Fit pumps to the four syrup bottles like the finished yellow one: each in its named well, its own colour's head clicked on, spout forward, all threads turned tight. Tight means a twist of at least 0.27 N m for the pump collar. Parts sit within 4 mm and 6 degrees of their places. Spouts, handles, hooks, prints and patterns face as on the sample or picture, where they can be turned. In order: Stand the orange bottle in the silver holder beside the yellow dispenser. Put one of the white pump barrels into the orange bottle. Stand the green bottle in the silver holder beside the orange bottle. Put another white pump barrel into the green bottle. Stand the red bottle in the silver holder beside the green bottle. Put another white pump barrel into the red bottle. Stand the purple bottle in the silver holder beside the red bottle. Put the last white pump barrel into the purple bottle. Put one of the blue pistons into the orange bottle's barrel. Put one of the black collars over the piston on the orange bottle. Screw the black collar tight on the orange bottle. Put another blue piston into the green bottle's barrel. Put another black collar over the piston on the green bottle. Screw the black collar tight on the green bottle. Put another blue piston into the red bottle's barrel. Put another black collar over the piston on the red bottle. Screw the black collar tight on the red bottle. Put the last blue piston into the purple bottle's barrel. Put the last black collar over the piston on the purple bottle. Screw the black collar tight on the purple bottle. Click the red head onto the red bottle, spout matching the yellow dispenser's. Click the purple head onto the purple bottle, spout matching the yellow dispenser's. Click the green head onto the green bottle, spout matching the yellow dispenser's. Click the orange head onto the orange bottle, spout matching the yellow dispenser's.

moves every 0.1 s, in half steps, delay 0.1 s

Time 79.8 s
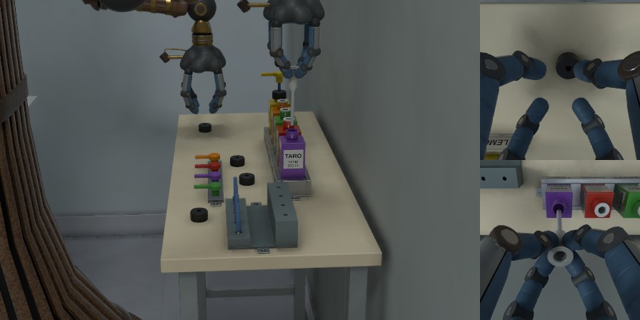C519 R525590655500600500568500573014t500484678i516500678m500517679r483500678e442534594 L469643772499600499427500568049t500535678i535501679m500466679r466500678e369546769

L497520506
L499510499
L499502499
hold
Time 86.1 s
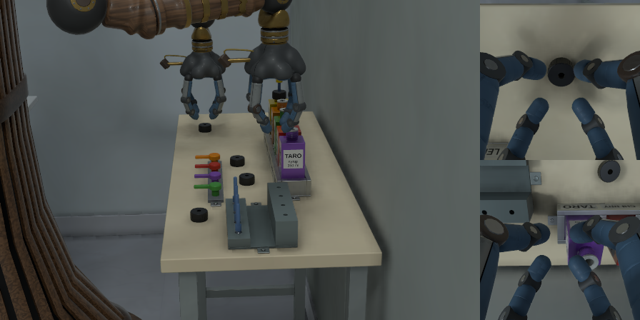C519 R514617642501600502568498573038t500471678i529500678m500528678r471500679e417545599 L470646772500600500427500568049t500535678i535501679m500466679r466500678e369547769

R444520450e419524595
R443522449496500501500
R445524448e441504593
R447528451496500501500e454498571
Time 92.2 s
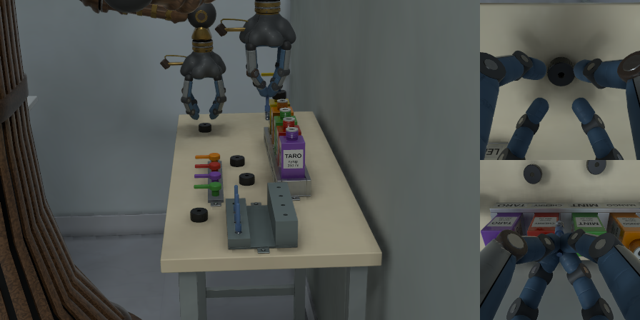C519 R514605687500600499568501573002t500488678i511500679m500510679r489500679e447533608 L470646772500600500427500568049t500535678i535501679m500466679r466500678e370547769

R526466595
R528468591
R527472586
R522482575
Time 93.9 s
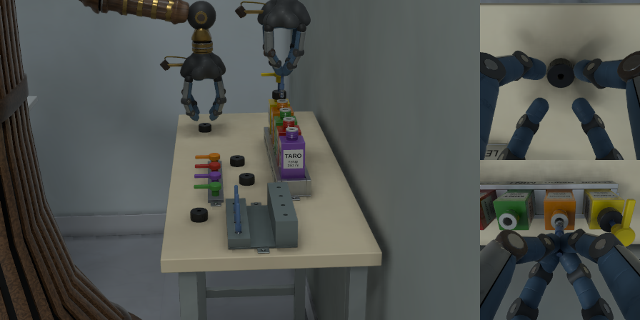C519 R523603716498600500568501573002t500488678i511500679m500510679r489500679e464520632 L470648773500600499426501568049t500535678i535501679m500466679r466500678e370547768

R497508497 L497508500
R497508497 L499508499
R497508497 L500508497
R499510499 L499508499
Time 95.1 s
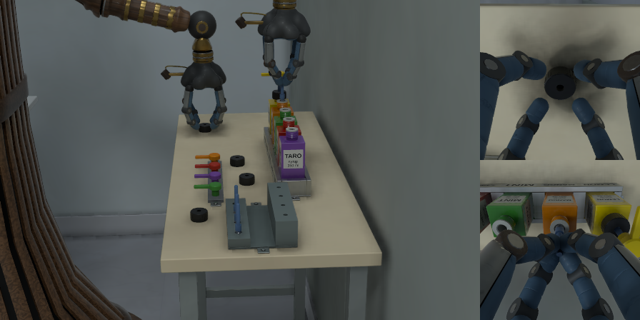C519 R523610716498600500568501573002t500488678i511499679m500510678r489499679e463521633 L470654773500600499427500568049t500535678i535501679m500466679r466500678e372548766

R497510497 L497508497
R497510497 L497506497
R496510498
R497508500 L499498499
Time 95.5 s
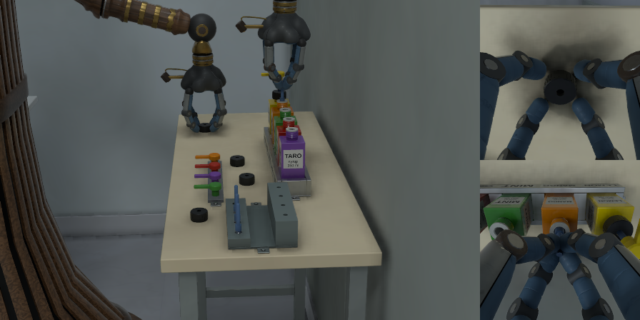C519 R524612716498600500568501573002t500488678i511499679m500510678r489499679e463521634 L470656773500600499427500568049t500535678i535501679m500466679r466500678e373548765

R499510499m500487492
R499510496
R497510497
R497508497
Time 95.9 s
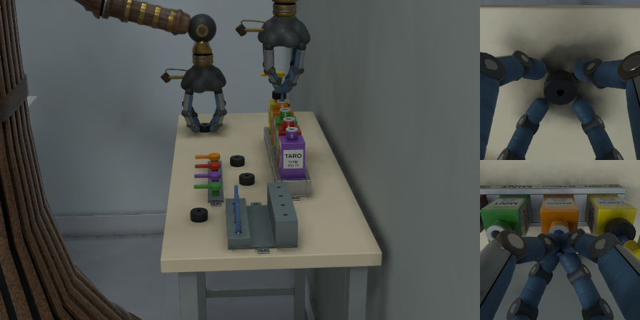C519 R523615716498600500568501573002t500488678i511499679m500510678r489499679e462521635 L470656773500600499427500568049t500535678i535501679m500466679r466500678e373548765

R497510497
R497512497
hold
hold
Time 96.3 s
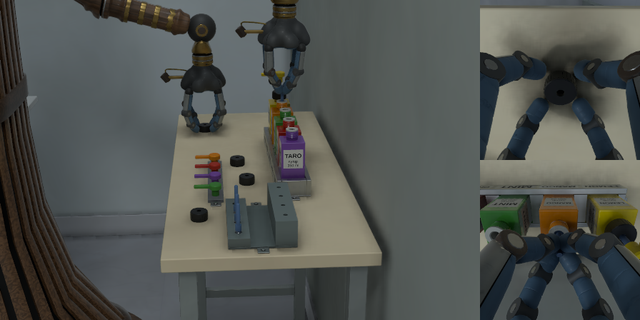C519 R523615716498600501568501573002t500488678i511499679m500510678r489499679e462521636 L470656773500600499427500568049t500535678i535501679m500466679r466500678e373548765

R497506497t500507496i488500493m500491495r512500493 L500498500t500498500i497499500m500503500r502500500
R497502497t500502499i496500498m500497499r504500498 Lt500496500i496499500m500505500r504500500
R497500497t500499500i501500500m500501500r499500500 Li496500500
Rt500499500i501500500m500501500r499500500 Lt500496500i495500500m500505500r504500500
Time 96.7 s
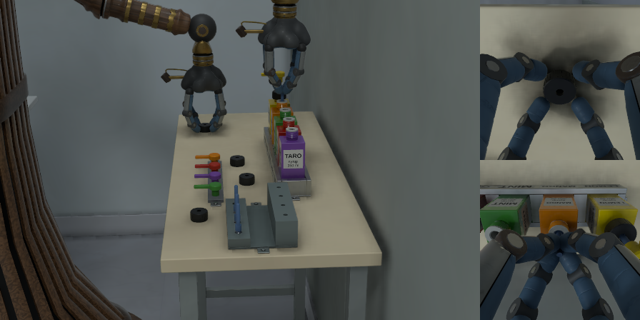C519 R524615716498600501568501573004t500488679i512499679m500511679r489499679e462521636 L470656773500600499427500568043t500532678i532500679m500469679r468500678e373548765

R497500497t500498500i502500500m500502500r498500500 Lt500496500i495500500m500505500r504500500
R497498497t500498500i502500500m500502500r498500500 Li495500500m500505500r504500500
Rt500493499i508500499m500507499r492500499 Lt500496501i495500500m500505500r504500501
Rt500488500i513500499m500512500r487501499 Lt500501501i495500500m500502500r504500501
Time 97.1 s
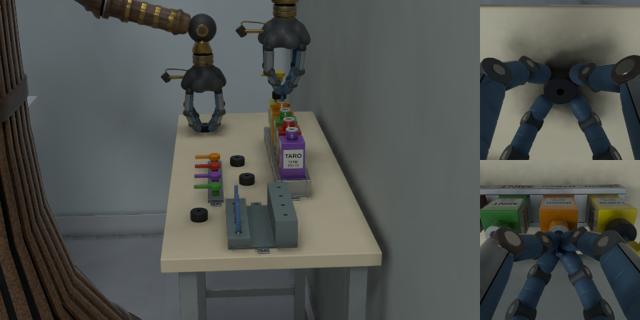C519 R524615716498600500568501573008t500485679i514499680m500513679r486499679e462521635 L470656773500600499427500568035t500528678i527500679m499474679r472500678e373548765

Rt500491500i511501499r489501499 Lt500501500i500500499m501500500r505500500
Rr493501501 Lt500497499i496500498m501505498r504500498
Ri502501501 Lt500491496i489500494m501512494r510499494
Ri500500501 Lt500488495i483500492m500518492r515499492
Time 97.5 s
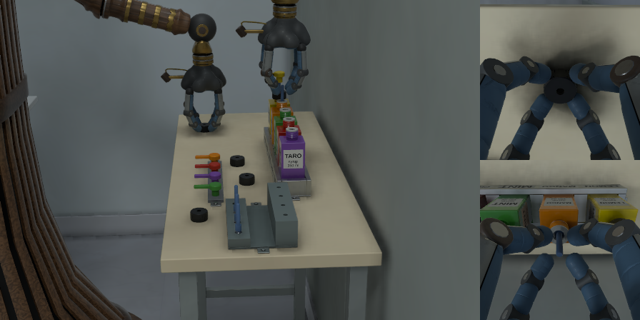C519 R524615716498600500568501573029t500475679i525500678m500524679r475500679e462521635 L470656773500600500427500568033t500528679i527500679m500475679r474501679e373548765

Lt500491496i486500494m500514494r512499494
Lm500513494
R497496497 L499496499
R497484497 L499484499500496500500
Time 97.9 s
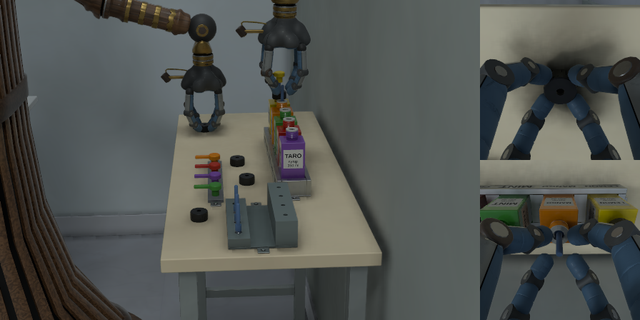C519 R524615716498600500568501573030t500475679i525500679m500525679r475500679e462521635 L470656773500600499427500568031t500526679i526500679m499476679r475500678e373548765

R497470497 L499466499500488500500
R496458490 L497444497500470500500
R493454480e508498474 L499426493500452500500t500491496i486500493m501514493
R487470455 L504414478501438501500t500490495i484500492m501516492r514499493
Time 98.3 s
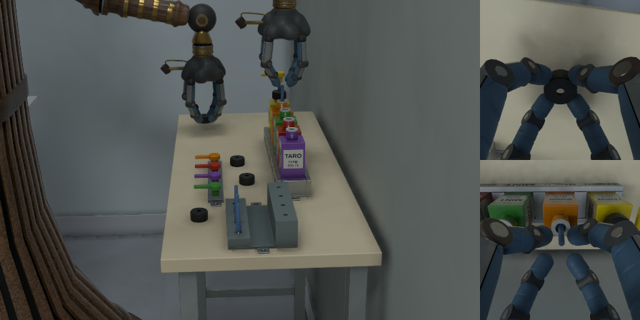C519 R523608715498600501568501573030t500475679i525500679m500525679r475500679e462521633 L470647773500600499416501555031t500526679i526500679m499476679r475500678e370548766

R482490430 L511412455501426501500t500489494i482500491m501518490r515499492
R478506412 L520428433500420500500t500488494r516499492e513510467
R476510405 L525448421500418500500e526510463
R475514407 L534458415501416501500e539512454
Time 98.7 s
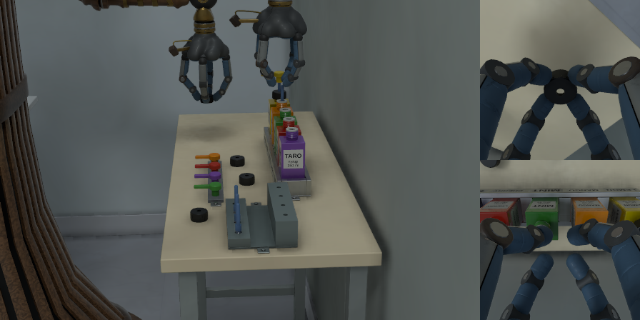C519 R519606700499600501568500573030t500475679i525500679m500525679r475500679e457527619 L473631762501600500400501502030t500526678i525500679m499476679r475501678e368548761

R476516408 L541460420501416501500e548512451
R476516408 L548460425500414500500
R476516408 L553460428500412500500
R473518408e443522455 L556458431500412500500
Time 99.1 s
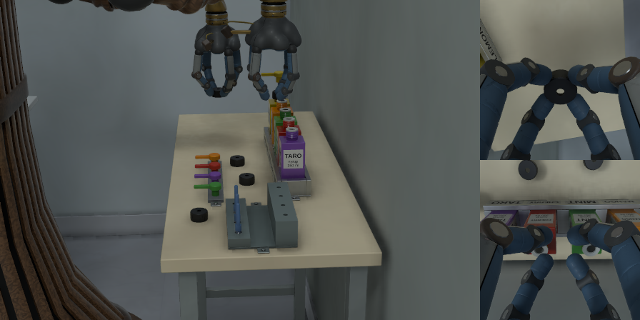C519 R514609680498600501568500573030t500475679i525500679m500525679r475500679e444535606 L483622745500600501420501440030t500526678i525500679m499476679r475501678e377551752

R473518408e437524466 L557458432499412499500
R475516407e417536494 L561458434499412499500
R475518404497500500500e398544527 L567458437500412500500
R474518402e395540551 L572456440500412500500
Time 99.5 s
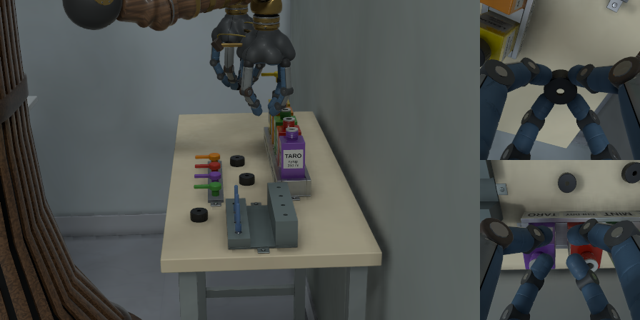C519 R510613660499600502568500573030t500475679i525500679m500525679r475500679e427542600 L496613730500600501475500403030t500526678i525500679m499476679r475501678e391551741

R471518399e405532562 L576458447500416497500
R470520398 L576460456500422497500i481501490
R470522398 L572466467501434499500
R473520398 L564478475501448499500
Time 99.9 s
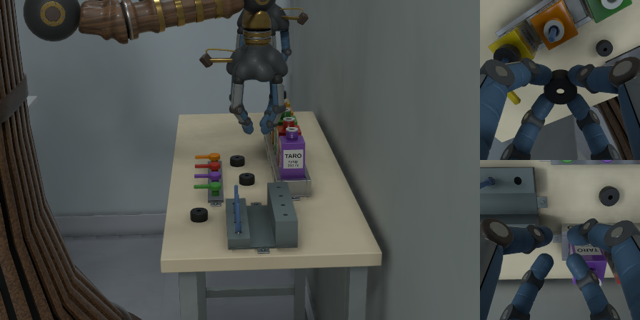C519 R504617638499600502568499573030t500475679i525500679m500525679r475500679e404550613 L513604719500600501536501407030t500526678i525500679m499476679r475501678e408548729

R473520398 L546498483500460497500
R471520402 L529512490500470497500
R471520405496500498500 L511516498499480499500
R473520411 L500514500499488499500
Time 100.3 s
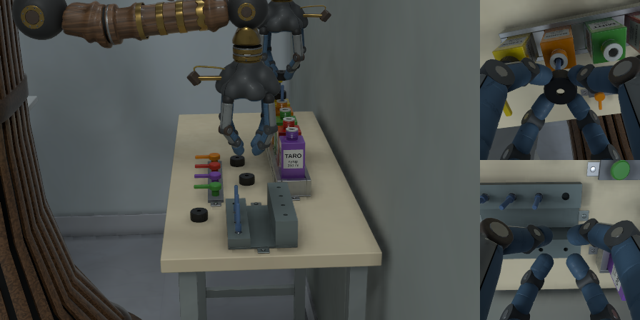C519 R498622613500600501568499573030t500475679i525500679m500525679r475500679e394551626 L523605715499600501562501421030t500526678i525500679m499476679r475501678e419544722

R477520421
R481522434 L497502500501500499500
R487526453 L499500501
R492526470
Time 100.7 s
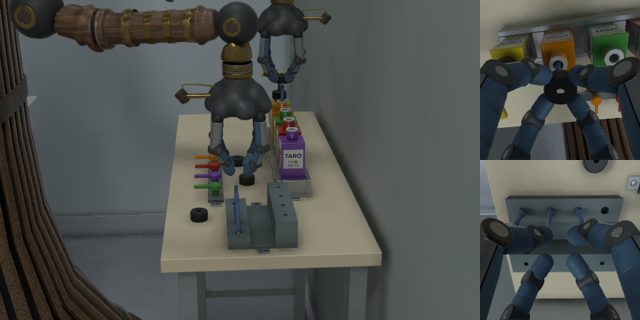C519 R494626600500600501568500573030t500475679i525500679m500525679r475500679e394551626 L523606715500600501564501423030t500526678i525500679m499476679r475501678e419544722

R494522487 Lr515499493
R494516497
hold
hold
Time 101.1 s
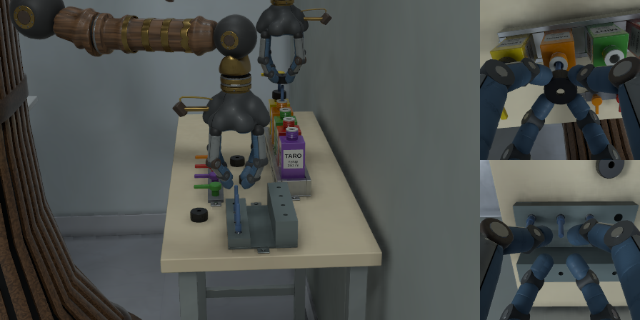C519 R493631597499600500568500573030t500475679i525500679m500525679r475500679e394551625 L523606715500600501563501423030t500526678i525500678m499476679r475501678e419544722

hold
R499498501
hold
R500498503
L497498503
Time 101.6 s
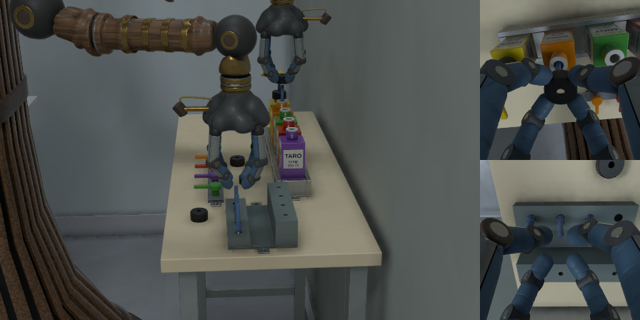C519 R493631597499600500568500573030t500475679i525500679m500525679r475500679e394551625 L523606715500600501563501423030t500526678i525500678m499476679r475501678e419544722

hold
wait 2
L497502503
L498506504499500499500
L498510504
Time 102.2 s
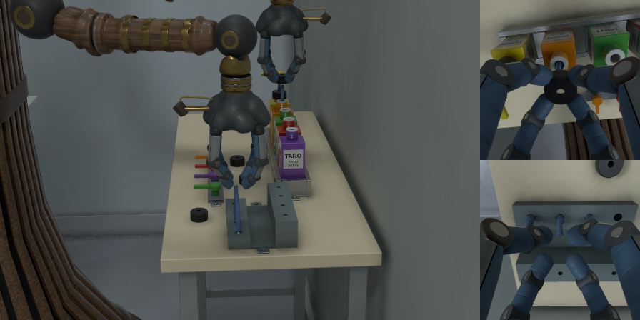C519 R494631597499600500568500573030t500475679i525500679m500525679r475500679e394551625 L523607716500600501563501423030t500526678i525500678m499476679r475501678e418544722

L498510504
L498508504
L498508504500500497500
L497508503
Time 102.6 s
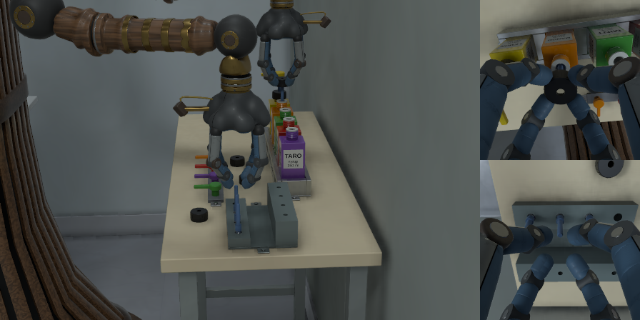C519 R494631597499600500568500573030t500475679i525500679m500525679r475500679e394551625 L523609716501600501563500423030t500526678i525500678m499476679r475501678e418544722

L496508501
L499508501
L499510501
L499510501
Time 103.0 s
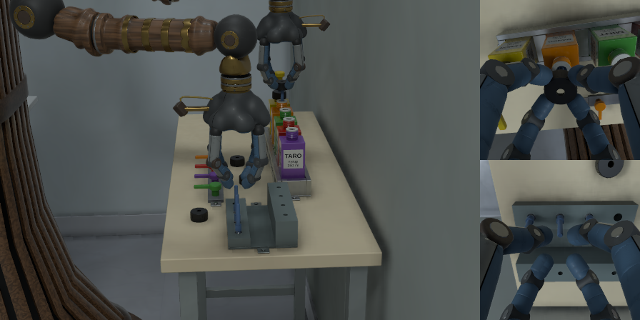C519 R494631597499600500568500573030t500475679i525500679m500525679r475500679e394551625 L523611717502600501563500423030t500526678i525500678m499476679r475501678e418545723

L499508501
L497508500t499488494m501518490r514498493
L497508500
L499510501
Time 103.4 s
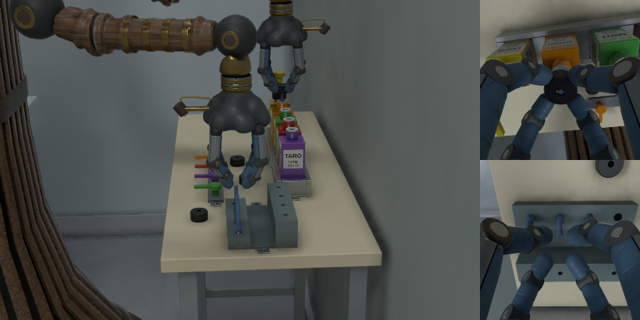C519 R494631597499600500568500573030t500475679i525500679m500525679r475500679e394551625 L523614716502600501563500423030t500526678i525500678m499476679r475501678e418545723

L499510501
L499508501
L496508501
L497508503
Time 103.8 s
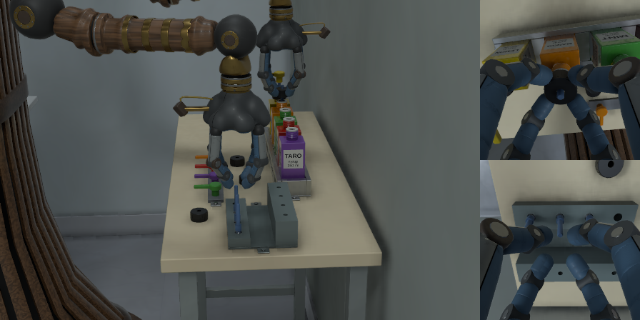C519 R494631597499600500568500573030t500475679i525500679m500525679r475500679e394551625 L523616716502600501563500423030t500526678i525500678m499476679r475500678e418545723

L499510501
L499510501
L497508500
L497508500
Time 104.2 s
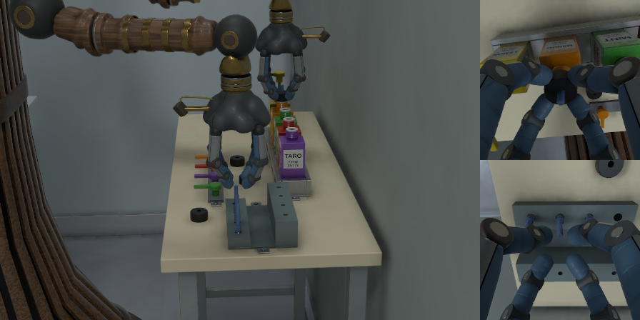C519 R494631597499600500568500573030t500475679i525500679m500525679r475500679e394551625 L523618716502600501563500423030t500526678i525500678m499476679r475500678e418545723

L497510500
L497510503
L497508503
L499506501
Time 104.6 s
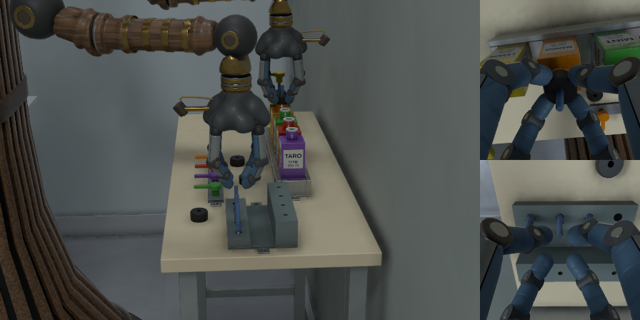C519 R494631597499600500568500573030t500475679i525500679m500525679r475500679e394551625 L523621716502600501563500423030t500526678i525500678m499476678r475500678e418545723

hold
hold
L499506501507514502500
L497504500514526504500t499488494r513498494
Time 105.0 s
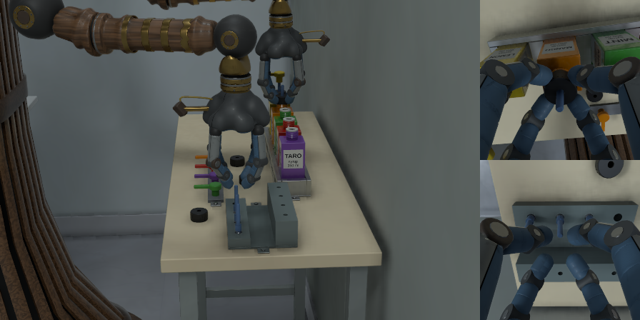C519 R494631597499600500568500573030t500475679i525500679m500525679r475500679e394551625 L523621716502600501563500423030t500526678i525500678m499476678r475500678e418545723

L497504500517530504500
L497504500515532505500
L497502500517534507500t499489495i481502490m502519490
R497498503 L497502500518538508500t499489495
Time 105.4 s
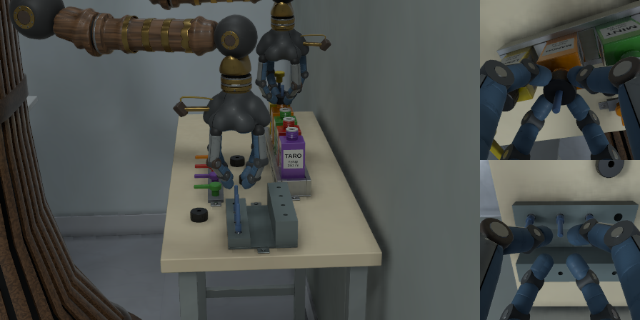C519 R494631597499600500568500573030t500475679i525500679m500525679r475500679e394551625 L523621716500599511545509411030t500525677i525499678m499475679r475500678e420544722

L496502501511560512500t499490495
L497502503503584516500t499490496
L496502504502594517500t499491496m502521489r514500494
L496502504502596517500t499491496
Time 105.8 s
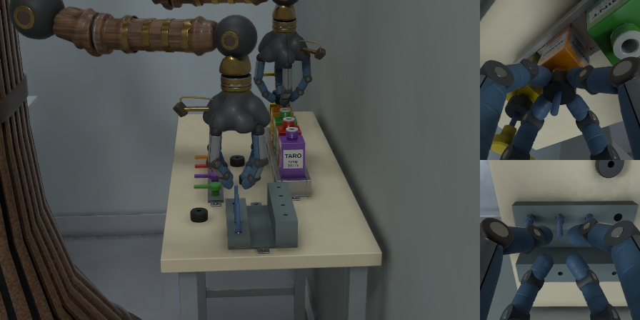C519 R494631597499600500568500573030t500475679i525500679m500525679r475500679e394551625 L524621716499598518502518402030t500524677i525498678m499474680r475499678e421543722

L496504504500598518500t499491496m502522488r515499493
L496504504500598518500t499491496
L496502504502598520500t498491496i482504491
L496502504502598520500t498491496m503522488r516498492
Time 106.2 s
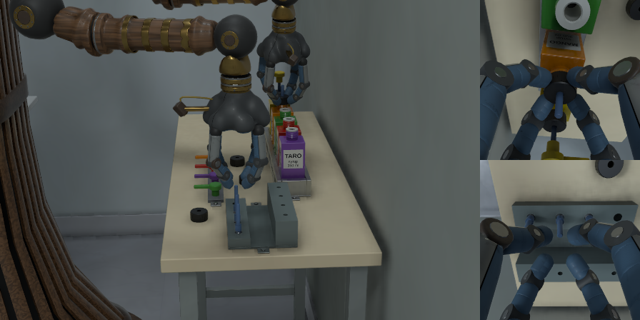C519 R494631597499600500568500573030t500475679i525500679m500525679r475500679e394551625 L524621716500598518434513426030t500524677i524498677m498474680r474500679e421543724

L496504504500596518500t498490496i483504492e506496500
L496504504500596518500t498490495
L496504504502598520500t498489495i484503492r517497491
L494504505502598520500t498489494m504519489
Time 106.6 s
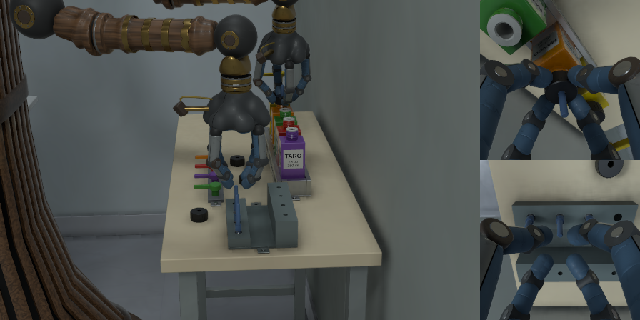C519 R494631597499600500568500573030t500475679i525500679m500525679r475500679e394551625 L524621716500598518400501490030t500526678i524499677m498476679r473500680e422543725

L494502505500596518500t498488494i485503493m504519490
L494502505500596518500t498488494r517496491
L496502504502598520500t498487494m504518491
L496502504502598520500t498487493
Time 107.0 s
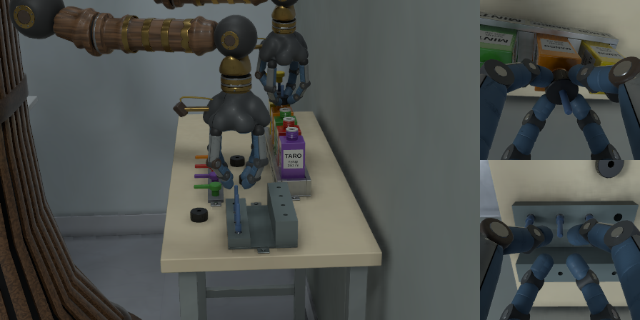C519 R494631597499600500568500573030t500475679i525500679m500525679r475500679e394551625 L524621716500598518420489559030t500527679i524500677m498477678r474501679e422543728

L497504506500596518500t498486493m504517492
L497504506500596518500t498486493
L495502507502598520500t498486493m503516493
L495502507502598520500t498486493
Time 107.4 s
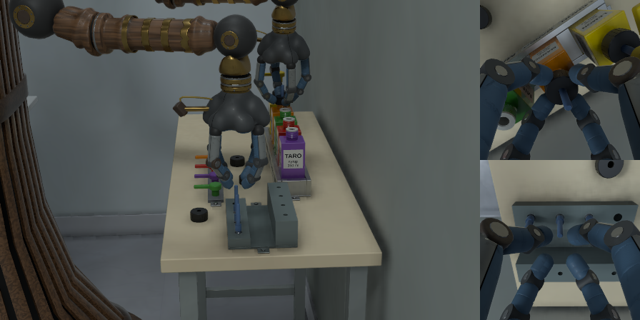C519 R494631597499600500568500573030t500475679i525500679m500525679r475500679e394551625 L524621715500598517482483597030t500528679i525501678m500477677r475501679e423543730

L497504506502596520500t498486493m502516493r515497493
L497504506502596517500t498486493i482501491
L494502505502598517500t498486493m501516493r514497494
L494504505502598520500t498486492r512498494
